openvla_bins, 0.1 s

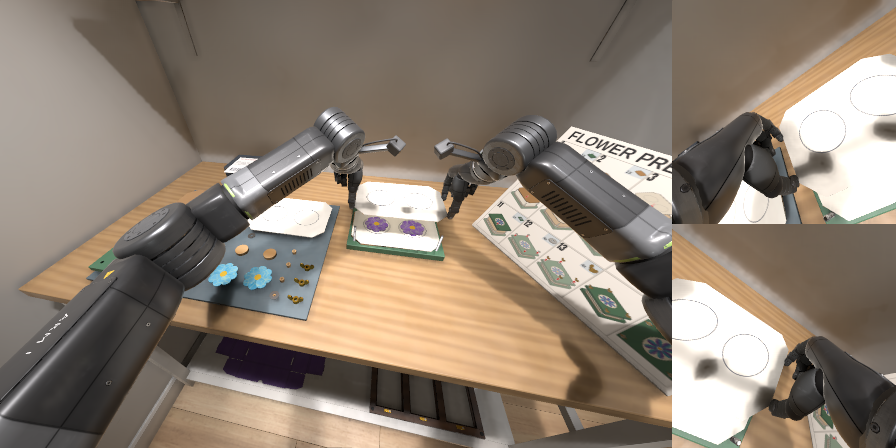R 278 -49 562, -6 74 67, 17 -65 74, 38, tips 12 11 124, 14 83 125, 6 44 73, -10 41 65, -21 39 58. L 49 -74 592, 7 76 65, -16 65 -74, 38, tips 12 -10 124, 14 -84 125, 6 -43 73, -10 -41 64, -22 -39 58. Base. Head 0 30. Camera 431, 0 -76 -65

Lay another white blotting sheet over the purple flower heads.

127 131 127 128 128 128 100 128 128 128 128 128 128 128 128 128 128 128 128 128 128 128 127 131 127 128 128 128 102 128 128 128 128 128 128 128 128 128 128 128 128 128 128 128 128 128 128 128 128
